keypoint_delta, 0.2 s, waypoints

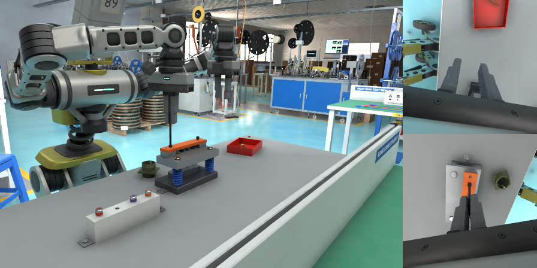R -77 154 793, 0 100 0, -94 0 35, 5. L 78 122 1092, 0 100 0, 75 0 -66, 30. Base. Camera 1143, 1 24 97, 100 -2 0

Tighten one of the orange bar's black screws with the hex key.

R502500498490500493510500507 L500500501501499498500499497 B500500500
